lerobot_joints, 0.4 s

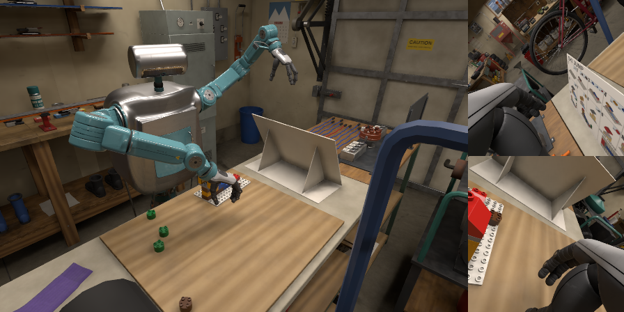R joints 118 30 -122 102 105 -29 -1, 501 -52 91, -1 1 -100, 44 90 0, 44, tips 15 17 124, 24 76 125, 7 76 126. L joints 40 108 12 99 109 -94 12, 347 478 407, 0 0 -100, -100 0 0, 96, tips 15 12 123, 21 -106 124, 4 -106 125. Torso joints 295. Base. Camera 1058 -605 657, -61 65 -45, 73 68 1
{"right_j1.pos": 117.6, "right_j2.pos": 30.5, "right_j3.pos": -122.0, "right_j4.pos": 101.7, "right_j5.pos": 104.9, "right_j6.pos": -28.9, "right_j7.pos": -0.8, "right_grip.pos": 46, "right_thumb_x.pos": 14.8, "right_thumb_y.pos": 17.4, "right_thumb_z.pos": 124.2, "right_index_x.pos": 24.1, "right_index_y.pos": 76.5, "right_index_z.pos": 125.3, "right_middle_x.pos": 6.8, "right_middle_y.pos": 76.0, "right_middle_z.pos": 125.6, "left_j1.pos": 40.5, "left_j2.pos": 107.9, "left_j3.pos": 12.1, "left_j4.pos": 99.0, "left_j5.pos": 108.8, "left_j6.pos": -94.1, "left_j7.pos": 12.3, "left_grip.pos": 100, "left_thumb_x.pos": 15.1, "left_thumb_y.pos": 12.0, "left_thumb_z.pos": 123.1, "left_index_x.pos": 21.2, "left_index_y.pos": -105.6, "left_index_z.pos": 124.2, "left_middle_x.pos": 4.1, "left_middle_y.pos": -106.2, "left_middle_z.pos": 125.3, "t1.pos": 294.8, "forward.pos": 0.0, "left.pos": 0.0, "turn_left.pos": 0.0}

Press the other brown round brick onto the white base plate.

{"right_j1.pos": 120.2, "right_j2.pos": 35.5, "right_j3.pos": -124.2, "right_j4.pos": 104.3, "right_j5.pos": 87.8, "right_j6.pos": -31.1, "right_j7.pos": 25.6, "right_grip.pos": 46, "right_thumb_x.pos": 14.9, "right_thumb_y.pos": 17.7, "right_thumb_z.pos": 124.3, "right_index_x.pos": 24.1, "right_index_y.pos": 76.5, "right_index_z.pos": 125.3, "right_middle_x.pos": 6.8, "right_middle_y.pos": 76.1, "right_middle_z.pos": 125.6, "left_j1.pos": 40.5, "left_j2.pos": 108.0, "left_j3.pos": 12.2, "left_j4.pos": 98.8, "left_j5.pos": 108.9, "left_j6.pos": -94.2, "left_j7.pos": 12.2, "left_grip.pos": 100, "left_thumb_x.pos": 15.1, "left_thumb_y.pos": 12.0, "left_thumb_z.pos": 123.1, "left_index_x.pos": 21.2, "left_index_y.pos": -105.6, "left_index_z.pos": 124.2, "left_middle_x.pos": 4.1, "left_middle_y.pos": -106.2, "left_middle_z.pos": 125.3, "t1.pos": 293.7, "forward.pos": 0.2, "left.pos": -0.2, "turn_left.pos": 0.0}
